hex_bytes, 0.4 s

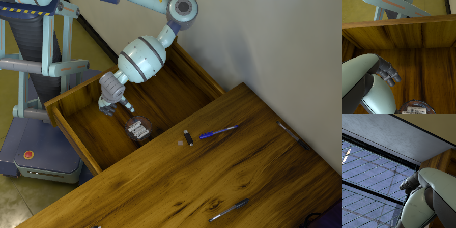R -607 859 697, 96 -17 -23, -20 14 -97, 96, tips 15 -12 123, 21 106 124, 4 106 125, -13 107 122. L -109 1217 791, 49 87 0, 81 -45 -38, 69, tips 15 -4 124, 21 -88 125, 4 -88 125, -13 -88 122. Camera 1986, 5 84 54, 100 -5 0

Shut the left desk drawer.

8008008008008008000008008008008008008008008008008008008008CA6AC5A0A596C895E0007FE89F7F58017507F67FF74B8027FF771802
